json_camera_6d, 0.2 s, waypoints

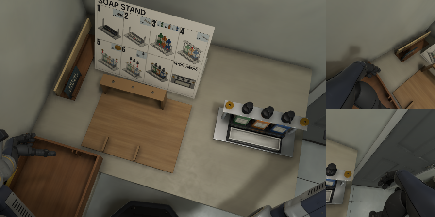R 494 114 819, 1 35 94, 68 -69 25, 60, tips 15 9 124, 24 84 125, 6 84 125, -10 40 66, -21 39 59. L -367 110 897, 60 -2 80, 75 36 -56, 96, tips 15 12 123, 21 -106 124, 4 -106 125, -13 -107 122, -28 -104 102. Base. Camera 1072, -1 -35 -94
{"right": {"position": [0.494, 0.114, 0.819], "rotation": [-0.735, -0.631, 0.247, 0.678, -0.691, 0.253], "gripper": 0.060, "thumb": [0.015, 0.009, 0.124], "index": [0.024, 0.084, 0.125], "middle": [0.006, 0.084, 0.125], "ring": [-0.010, 0.040, 0.066], "little": [-0.021, 0.039, 0.059]}, "left": {"position": [-0.367, 0.110, 0.897], "rotation": [0.277, -0.933, -0.228, 0.749, 0.359, -0.557], "gripper": 0.096, "thumb": [0.015, 0.012, 0.123], "index": [0.021, -0.106, 0.124], "middle": [0.004, -0.106, 0.125], "ring": [-0.013, -0.107, 0.122], "little": [-0.028, -0.104, 0.102]}, "base": [0.000, 0.000, 0.000]}

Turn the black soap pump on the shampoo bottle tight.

{"done": true}
